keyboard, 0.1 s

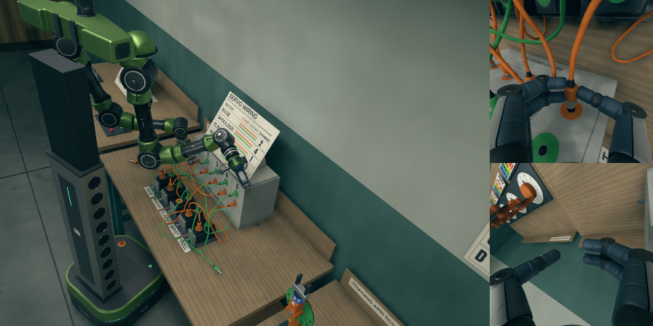R 127 994 1180, 51 78 -35, -7 45 89, 29, tips 0 -24 129, 12 23 131, -12 23 130. L -154 1229 1621, 42 85 -33, -41 50 76, 10, tips 0 14 127, 12 -14 129, -12 -13 130. Base. Camera 1359, 7 59 81, 99 -11 0

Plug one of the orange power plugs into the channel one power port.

R> x1 L> x10 thumb 0 1 2 index 0 -1 1 middle 0 -1 1
